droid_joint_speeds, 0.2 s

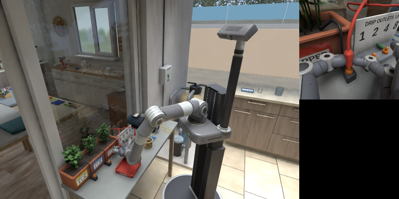R joints -21 76 -18 96 -102 66 -115, 623 -216 69, 27 -92 -28, -96 -26 -5, 9, tips 0 -18 157, 30 95 176, 0 15 159, -30 95 176. Torso joints 868. Base. Camera 695 963 1018, -25 -88 -41, -96 28 -1

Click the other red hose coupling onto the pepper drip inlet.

[0.00, 0.11, 0.00, -0.09, 0.03, 0.04, -0.04, 1.00, 0.000, 0.000, 0.000, 0.000, 0.000, 0.000, 0.000, 0.000, 0.000, 0.000, 0.000, 0.000, 0.000, 0.000, 0.000, 0.00]
